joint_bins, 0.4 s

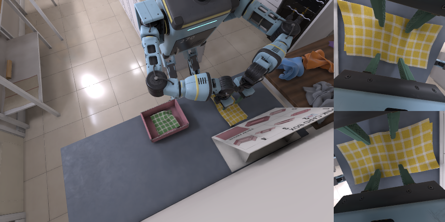R joints 109 21 -89 92 85 -77 -21, 515 -23 32, -1 21 -98, 100 2 -1, 50. L joints 108 27 -88 97 84 -79 -21, 509 64 33, 0 -18 -98, -100 0 0, 50. Torso joints 378. Base. Camera 807 -440 819, -44 13 -89, 39 92 -6

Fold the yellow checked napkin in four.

129 128 122 126 129 134 126 116 118 142 135 134 129 146 118 115 127 128 128 128
